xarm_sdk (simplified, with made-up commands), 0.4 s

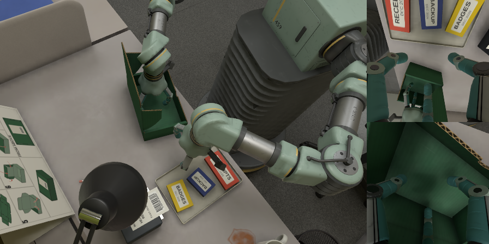R 560 -24 786, 0 0 -100, 4 100 0, 87, tips 0 -51 147, 40 26 148, -48 29 147. L 539 226 888, -1 -15 -99, 67 74 -11, 83, tips 0 50 146, 43 -25 146, -43 -25 147. Base. Camera 762 448 1660, -28 -36 -89, -91 39 13
right.set_servo_cartesian([559.7, -23.6, 786.3, 179.8, -0.1, 177.9])
right.set_gripper_position(519)
right.move_thumb(0.0, -51.1, 146.8)
right.move_index(39.8, 25.7, 147.9)
right.move_middle(-48.0, 28.5, 147.3)
left.set_servo_cartesian([538.7, 225.8, 888.4, -173.5, 5.2, 138.5])
left.set_gripper_position(499)
left.move_thumb(0.0, 49.9, 146.5)
left.move_index(43.1, -24.8, 146.2)
left.move_middle(-42.9, -24.7, 146.6)
base.move(0.0, 0.0, 0.0)

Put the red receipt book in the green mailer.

right.set_servo_cartesian([531.5, -40.8, 867.8, 178.7, 1.2, 186.6])
right.set_gripper_position(505)
right.move_thumb(0.0, -50.5, 146.2)
right.move_index(42.8, 25.0, 146.6)
right.move_middle(-43.8, 25.0, 147.1)
left.set_servo_cartesian([536.8, 226.0, 889.6, -173.6, 5.3, 138.4])
left.set_gripper_position(500)
left.move_thumb(0.0, 50.1, 146.5)
left.move_index(42.8, -25.3, 146.1)
left.move_middle(-43.2, -24.9, 146.6)
base.move(-0.1, -0.1, 0.0)
